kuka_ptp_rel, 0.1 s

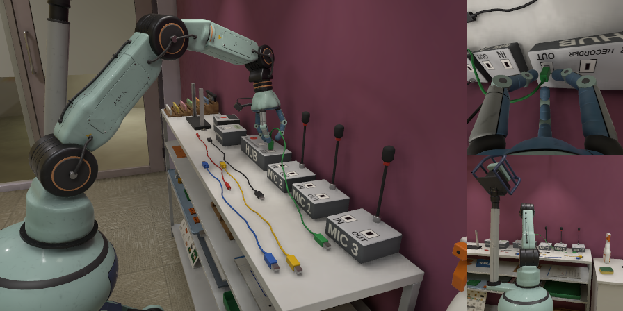R joints -24 28 69 -20 74 -21, 545 161 102, 9 -24 -97, 64 75 -13, 28, tips 0 -22 147, 19 11 146, -19 11 146. Torso joints 156. Base. Camera 113 -781 424, 29 89 -35, 95 -31 0

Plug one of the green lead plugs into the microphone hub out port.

PTP_REL {A1 1.20, A2 -0.23, A3 -0.46, A4 2.90, A5 0.17, A6 -4.53}
GRIP(27.2)
